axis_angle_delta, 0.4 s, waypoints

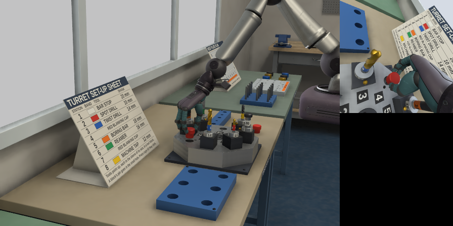R 482 325 115, 0 -1 -100, 50 87 -1, 28, tips 16 24 124, 24 67 126, 7 68 125, -10 43 56, -22 42 51. Base. Camera -185 1636 590, 48 -83 -27, -86 -50 2

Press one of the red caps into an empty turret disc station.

position: 0.0 0.0 -0.2; rotation: 0.74 -0.03 0.67 0.8; gripper: 1.4; thumb: 0.3 3.4 -1.4; index: -0.3 -2.0 -0.7; middle: -0.1 -1.7 -0.6; ring: 0.0 -0.2 0.1; little: 0.1 -0.1 0.1
base: 0.0 0.0 0.0
